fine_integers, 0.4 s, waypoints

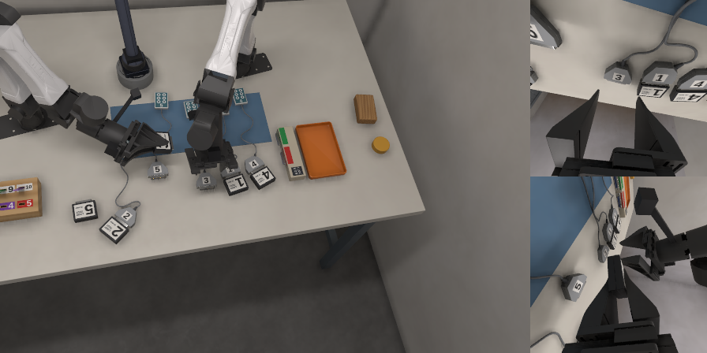R 290 -11 897, 63 72 -30, 7 33 94, 16. L 380 78 864, 47 -10 -87, 17 98 -2, 61. Camera 887 -165 1984, -35 30 -89, 39 91 15
28957,-1110,89697,5971,21096,14537,1609,38008,7806,86392,2239,26279,-898,6106

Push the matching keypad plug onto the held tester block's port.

28957,-1109,89699,5978,21114,14524,609,38149,6963,84495,2926,25898,-821,6106
